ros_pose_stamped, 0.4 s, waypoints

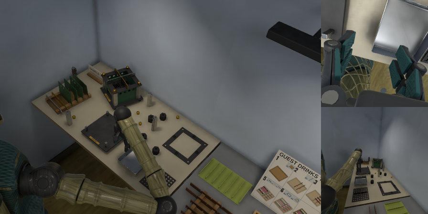R 404 -522 912, 1 0 -100, -66 -75 -1, 70. Base. Camera -675 -596 2332, 69 -7 -72, -2 -100 8
pose: {position: {x: 0.4038, y: -0.5217, z: 0.9120}, orientation: {x: -0.935, y: 0.353, z: -0.006, w: 0.001}}
gripper: {position: 0.0705}
base: {forward: 0.0000, left: 0.0000, turn_left: 0.000}

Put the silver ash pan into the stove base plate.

pose: {position: {x: 0.3955, y: -0.5142, z: 0.9110}, orientation: {x: -0.935, y: 0.354, z: -0.004, w: 0.002}}
gripper: {position: 0.0876}
